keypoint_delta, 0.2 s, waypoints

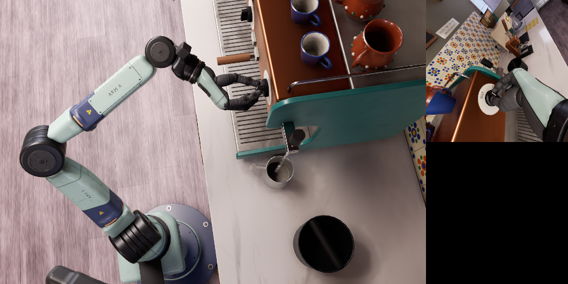R 85 888 388, 98 14 17, 14 25 -96, 6, tips 15 37 124, 21 57 126, 4 58 125, -13 56 122, -28 55 109. Camera 1296, -2 96 28, 100 2 0

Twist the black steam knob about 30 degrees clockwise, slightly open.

R501502494499494501497501516t501515495i500491497m500498499r500497499l500501500
